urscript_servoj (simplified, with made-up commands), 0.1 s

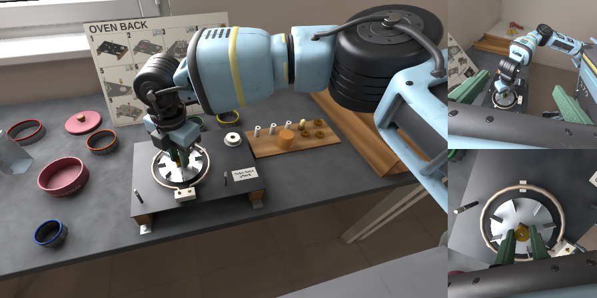R joints 127 7 -107 78 -78 76 115, 538 4 880, 0 0 -100, -73 -68 0, 23. L joints 97 42 -19 92 -57 91 -32, 498 208 1220, 0 -95 -33, -100 0 0, 110. Torso joints 384. Base. Head -14 49. Camera 198 -19 1284, 64 -16 -75, -25 -97 0
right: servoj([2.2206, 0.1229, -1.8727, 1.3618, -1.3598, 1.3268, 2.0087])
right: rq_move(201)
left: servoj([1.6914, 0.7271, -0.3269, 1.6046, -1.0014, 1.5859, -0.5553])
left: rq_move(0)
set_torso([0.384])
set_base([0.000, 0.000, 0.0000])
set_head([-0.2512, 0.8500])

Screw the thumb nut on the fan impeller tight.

right: servoj([2.2258, 0.1214, -1.8804, 1.3622, -1.3531, 1.3210, 2.1647])
right: rq_move(219)
